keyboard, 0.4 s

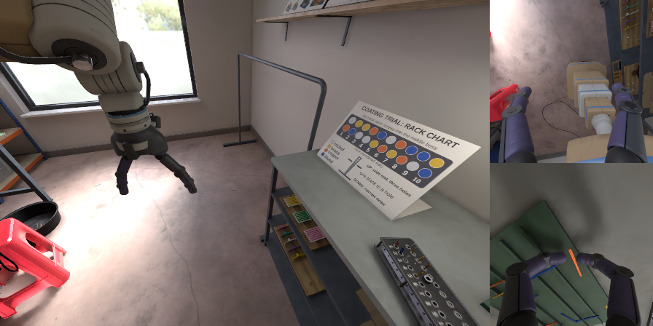R 625 494 -81, 0 100 0, -96 0 29, 14, tips 0 -15 130, 0 15 131. L -191 277 283, 0 100 0, 100 0 3, 126, tips 0 75 146, 0 -74 147. Base. Head -2 36. Camera 1335, 0 59 81, 100 0 0

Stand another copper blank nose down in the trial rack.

R> f11 w1 e1
